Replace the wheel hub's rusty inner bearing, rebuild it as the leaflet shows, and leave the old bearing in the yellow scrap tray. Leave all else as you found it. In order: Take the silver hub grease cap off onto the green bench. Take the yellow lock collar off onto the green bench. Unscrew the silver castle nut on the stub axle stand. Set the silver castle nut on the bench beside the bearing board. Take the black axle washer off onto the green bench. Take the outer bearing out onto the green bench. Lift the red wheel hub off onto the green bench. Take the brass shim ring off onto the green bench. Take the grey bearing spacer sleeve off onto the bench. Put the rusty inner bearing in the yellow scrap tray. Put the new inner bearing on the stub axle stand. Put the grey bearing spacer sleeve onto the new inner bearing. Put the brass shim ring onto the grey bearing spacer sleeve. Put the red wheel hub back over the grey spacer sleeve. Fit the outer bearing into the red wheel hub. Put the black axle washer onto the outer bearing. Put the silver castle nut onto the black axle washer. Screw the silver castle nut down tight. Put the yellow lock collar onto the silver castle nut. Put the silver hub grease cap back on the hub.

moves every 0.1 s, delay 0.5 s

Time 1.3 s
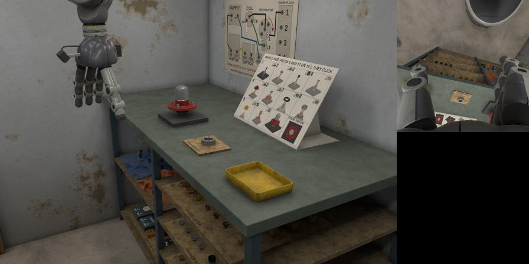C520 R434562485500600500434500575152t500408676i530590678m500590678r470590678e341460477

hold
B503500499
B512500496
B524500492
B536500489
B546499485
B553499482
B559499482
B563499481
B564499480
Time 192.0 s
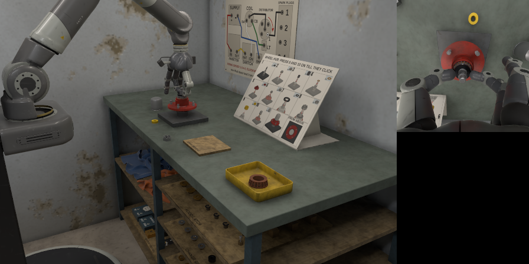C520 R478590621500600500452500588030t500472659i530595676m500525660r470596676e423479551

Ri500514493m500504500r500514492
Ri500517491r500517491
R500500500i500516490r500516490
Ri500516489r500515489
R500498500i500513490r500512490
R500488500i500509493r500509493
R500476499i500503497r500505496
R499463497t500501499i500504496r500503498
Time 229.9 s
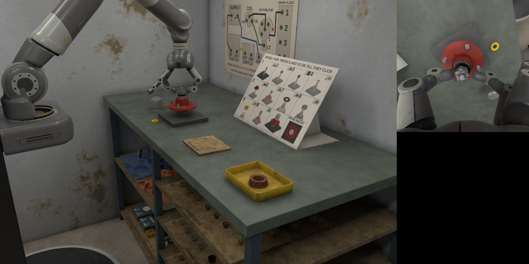C520 R478588621500600500400500497037t500468658i530625657m500529660r470625657e427480546

hold
Rm500495500
Rt500503500m500495500
Rm500495500
Rt500503500m500495500
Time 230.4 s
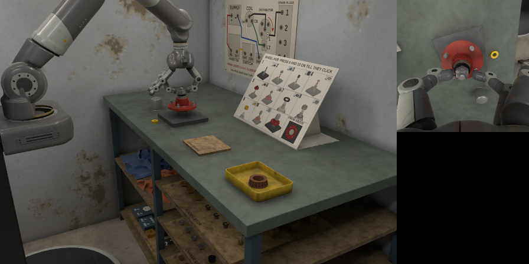C520 R478588621500600500402500480036t500469658i530625657m500528660r470625657e428480545

Rt500498500m500499500
Rt500502499i500499501m500496498r500498502
Rt500505497i500495504m500491495r500493506
Rt500508496i500492507m500487493
R500500500500512500500i500493506r500492506
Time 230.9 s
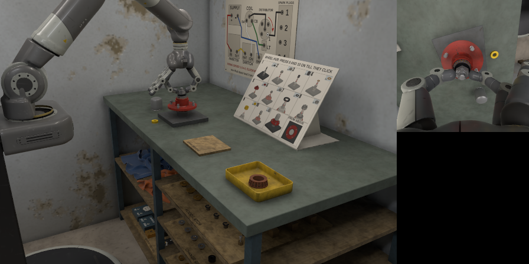C520 R478588621500600500402500480024t500474658i530625657m500521660r470625657e428480545

R500500500500533500500t500508497i500492506m500487495r500492506
R500499501500548500500i500491506r500492506
R500499501500553500500i500493505r500492505
R501500500499553500500i500492505r500492505
R501500500499552500500i500492505r500492505
R500500500500552500500r500492505
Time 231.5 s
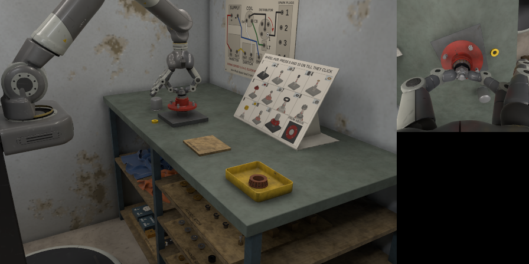C520 R478588621500600500400500495021t500475657i530617663m500519659r470616664e427480546

R500500500500552500500i500495503
R500500500500552500500
R500501500500552500500
R500501500500552500500
R500500500499552500500
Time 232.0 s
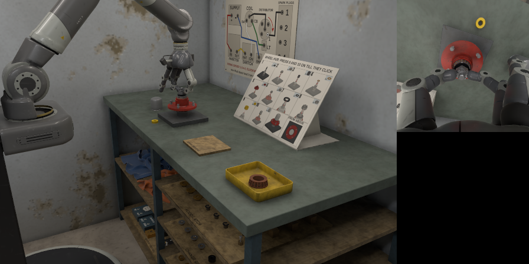C520 R478588622500600500450500587021t500475657i530604672m500519660r470603673e422478552

R500500500499552500500
R500501500500552500500
R500500500500552499500
R500500500500552500500
R500501500500552500500
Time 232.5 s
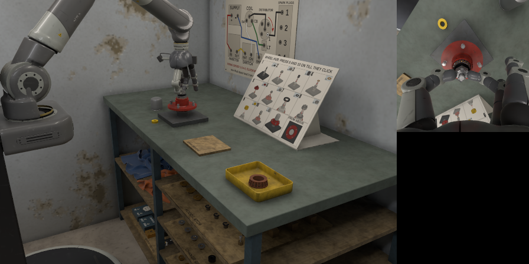C520 R479588622500600500537500593020t500475657i530601674m500519660r470600675e418478556

R499501500500552500500
R499500500499552500500
R499500500499552500500
R499501500500552500500
R499501500500552500500
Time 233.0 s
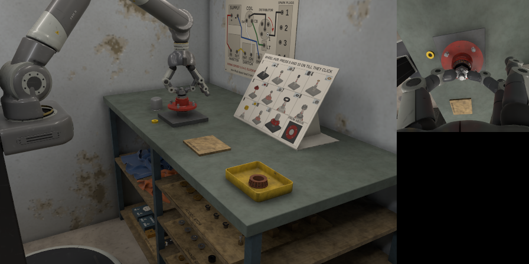C520 R479588621500600500598500518020t500475657i530601674m500519660r470600675e413478561

R499501500500552500500
R499501500500553500500
R499501501500553500500
R499501501499552500500
R500500501499540500500
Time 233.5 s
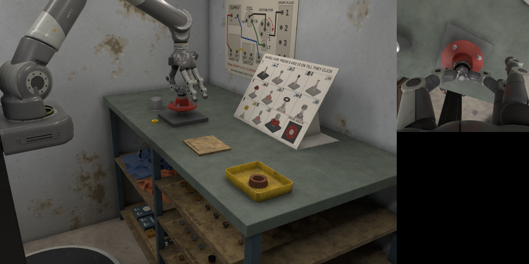C520 R479588621500600500568500427020t500475657i530601674m500519660r470600675e408478566

R500500501500518500500
hold
R500501500500500500500
hold
hold
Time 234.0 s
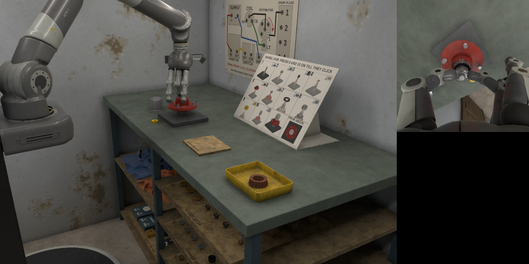C520 R478588621500600500477500403020t500475657i530601674m500519660r470600675e402480572

R500500500500498500500t500504498m500493497
R500500500500497500500t500500501m500499500
R501501500500495500500t500498500m500501500
R501501500500490500500t500497500m500502500
R501501500500473500500t500496500m500503500
R501500500501457500500t500493501i500507496m500508500r500507496
R501499500501450500500t500496500i500514491m500509500r500514491
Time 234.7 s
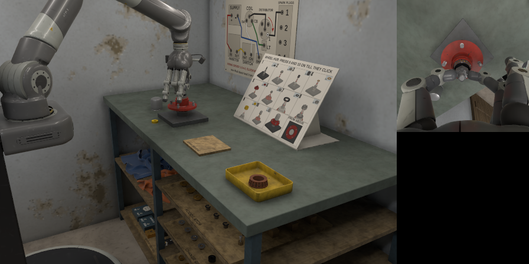C520 R478588621500600500469500405021t500475657i530601674m500519660r470600675e401480574

R501500500500449500500i500518488m500507499r500519487
R500500500500449500500i500515488m500502500r500516488
R501500500500449500500i500510492m500499500r500511491
R501499500500448500500i500506495r500507495
R500500501500448501500i500504497r500504497
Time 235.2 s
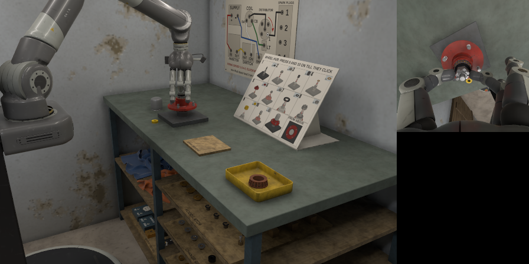C520 R479588621500600500519500402033t500469658i530604672m500526660r470603673e404479570

R500500501500449501500
R500500500501449500500
R500499500501449500500
R500499500500449500500
R500500501500449500500i500501499
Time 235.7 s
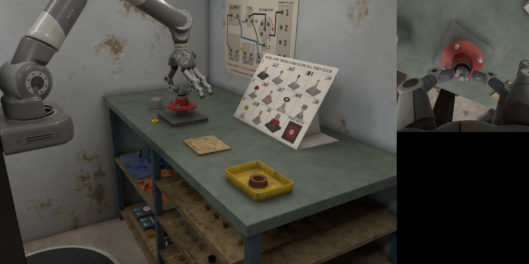C520 R479588621500600500588499453038t500468658i530623659m500529660r470623658e409478565

R499500501500449500500
R499500500500449500500
R500500500500449500500
R500500500500449501500
R499500500500449500500
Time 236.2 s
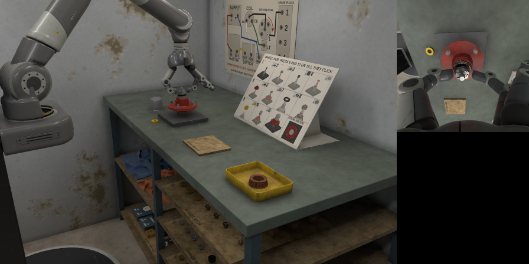C520 R479588622500600500588500548038t500468658i530624658m500529660r470624657e414477559

R499500499500449500500
R499500499500449500500
R500500500500449500500
R500501500500449500500
R500500499500449500500
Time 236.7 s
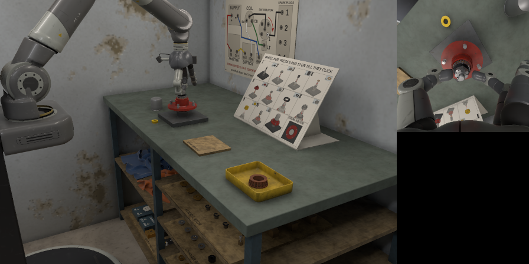C520 R478588622500600501507499600038t500468658i530623658m500529660r470624657e419478554

R500500499500449500500
R499500499500449500500
R499500499500453500500
R500500500500471500500
R501500500500490500500
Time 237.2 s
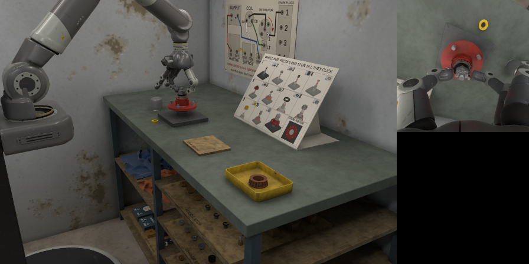C520 R478588622500600500415500553038t500468658i530623658m500529660r470624657e425479549

hold
hold
Rt500504500m500496500
Rt500505500m500495500
Rt500505500m500495500
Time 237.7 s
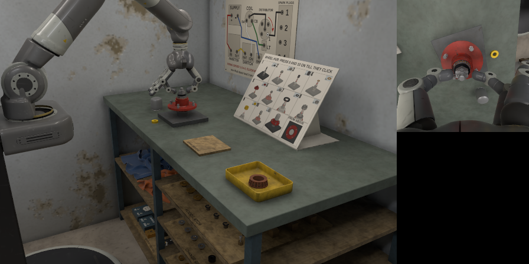C520 R478588621500600500402500480038t500468658i530623658m500529660r470624657e428480545

Rt500504500m500495500
Rm500495500
Rt500503500m500495500
Rt500498500m500499500
Rt500503498i500499500m500493497r500499501
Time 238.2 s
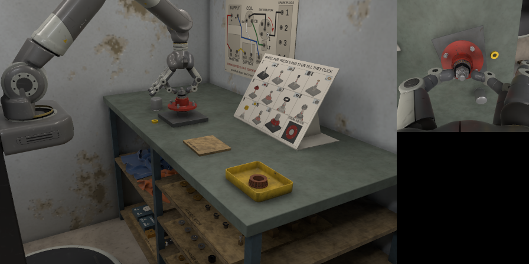C520 R478588621500600500402500480032t500471658i530623658m500526660r470624657e428480545

Rt500508495i500496503m500486492r500495504
R500500500t500512494i500493506m500480489r500491507
R500500500500504500500i500494505r500492506
R500499500500522500500t500513495i500495504m500480490r500492506
R500499501500542500500i500495503r500492505
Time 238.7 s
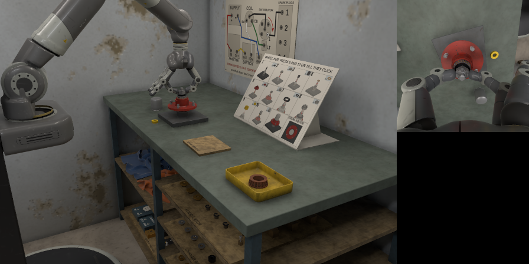C520 R478588621500600500402500480024t500473658i530622659m500521660r470624657e428480545

R500500501500551500500i500496503r500492505
R500500501500552500500i500497502r500492505
R500500501500552500500i500495503r500492505
R500500501500552500500i500498501m500480489r500492505
R500500500499552500500i500498501r500492504
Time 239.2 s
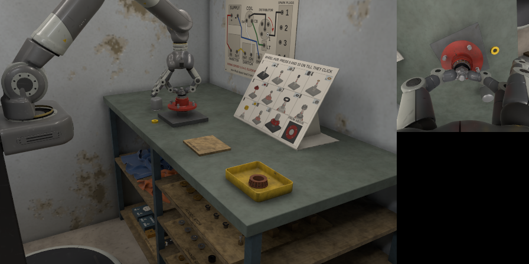C520 R478588622500600500401500513020t500476657i530611668m500519660r470612667e426480547

R500500500499553500500i500497502r500494503
R500500500500553500500
R500500500500552500500r500497501
R500500500500551500500
R500500500500552500500i500501499
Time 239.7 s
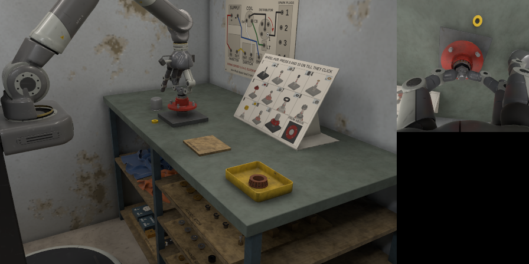C520 R478588622500600500458500591020t500476657i530606671m500519660r470600674e422478552

R500500500499552500500
R500500500499552500500i500500499
R500500500500552500500i500498501
R500500500500552499500i500496502
R500500500499552500500i500495503
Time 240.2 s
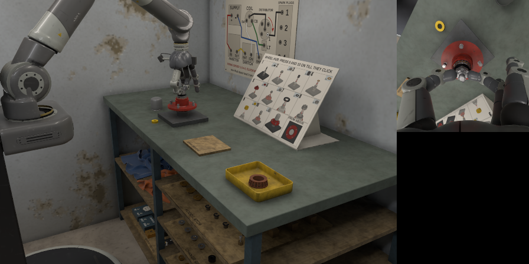C520 R479588622500600501554500584020t500476657i530603673m500519660r470595676e417478557

R500500500500552500500
R500500500500552500500
R499500500500552500500
R499500500500552500500
R499500500499552500500
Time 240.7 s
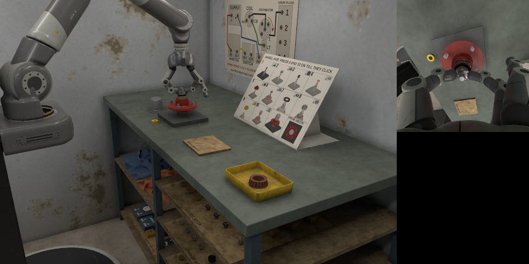C520 R479588621500600500600500499020t500476657i530600674m500519660r470595676e412478562

R499500500499552500500
R499500500500553500500
R499500500500553500500
R499500500500552500500
R499500500500552500500e491504510
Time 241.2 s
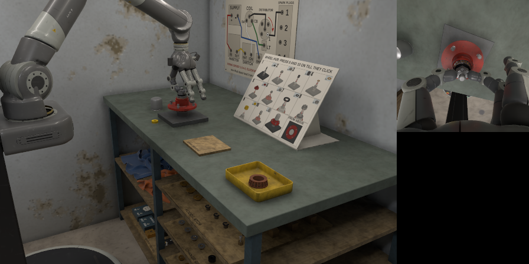C520 R479588621500600501561501421020t500476657i530598676m500519660r470595676e407478566

R499500500499548500500
R500500500499530500500
hold
R500501500500502500500
hold
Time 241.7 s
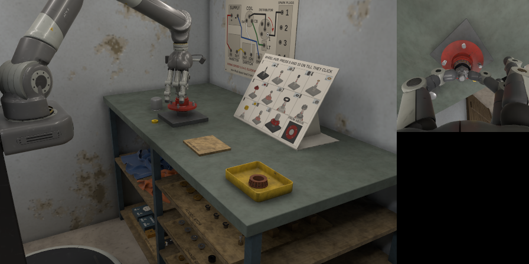C520 R478588621500600501457500410020t500476658i530598676m500519660r470595676e400481574

Rt500510495m500483491
Rt500503498m500494497
Rt500499500m500501500
Rt500498500m500502500
Rt500496500m500503500
Rt500495500m500504500
Rt500495500i500513492m500506500r500514493
Rt500498500i500520487r500517491
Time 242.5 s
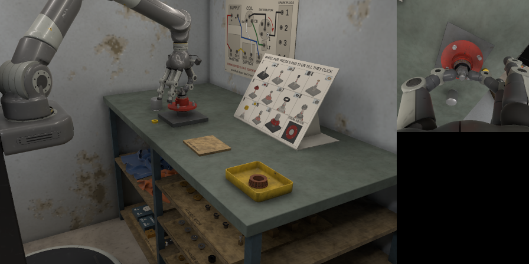C520 R478588621500600500435500424023t500475658i530598676m500521660r470595676e399482576

Ri500519487m500502500r500517490
Rt500501500i500514489r500516489
R500498500i500509493r500513490
R500489500r500509493
R500477500500499500500i500503498
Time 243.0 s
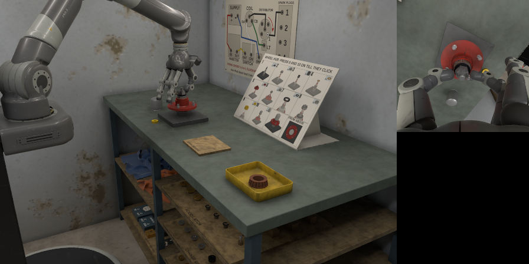C520 R478588621500600500434500425035t500469658i530608669m500528661r470606671e399482576

R499467499500492500500r500504496
R499463499500482500500r500503497
R495468499500470500500i500501499
R491476497500459500500r500504496
R485483496500454500500i500502498r500504496
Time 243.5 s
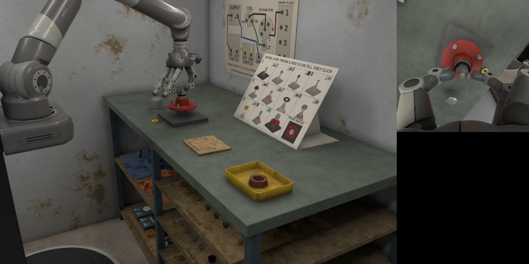C520 R478585621500600500435500424035t500470658i530624658m500528661r470622660e399481576

R481488495500454501500
R478495494500454501500
R477501494500454500500
R478506494500454500500
R480510494500454501500i500503497
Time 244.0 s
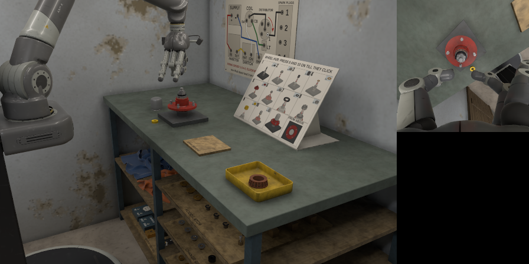C520 R475569620500600500482500402035t500470658i530623659m500528661r470622659e397474567

R482515495500454501500
R484517495500455500500
R485519496500454500500
R488520496500454500500
R490521497500454500500
